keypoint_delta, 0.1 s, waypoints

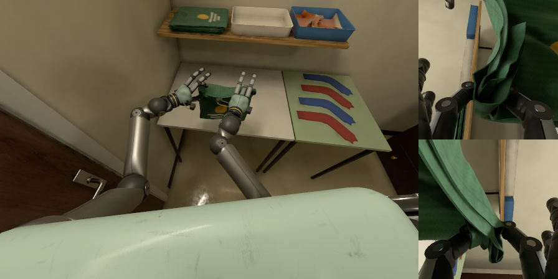R 163 455 533, 39 8 92, 2 -100 8, 1, tips 0 -11 146, 23 78 145, 0 7 148, -23 78 145. L -20 457 555, 82 6 57, -2 100 -7, 2, tips 0 13 146, 23 -78 145, 0 -6 148, -23 -78 145. Base. Head -6 59. Camera 1558, 0 86 52, 100 0 0

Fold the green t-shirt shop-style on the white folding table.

R500480500499494501499503500t500534477i500500500m500451459r500500500 L500479500500496500500505499t500465477i500500500m500548458r500499500 B500500500
